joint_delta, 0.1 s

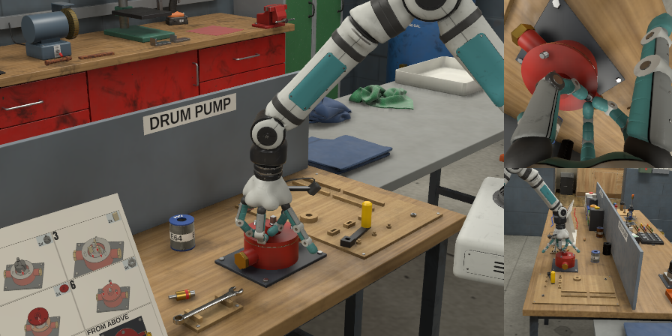R joints -11 31 108 -7 38 -48, 579 80 920, 6 -7 -100, 44 90 -3, 13, tips 0 -14 133, 109 -35 133, 9 12 133, -8 12 133, -109 -35 132. Torso joints 701. Base. Camera -1 1384 1613, 40 -85 -35, -91 -42 -1

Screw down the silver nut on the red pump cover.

R500501499500500502498t500502500i504499496m499499500r501498500l497499498 B500500500
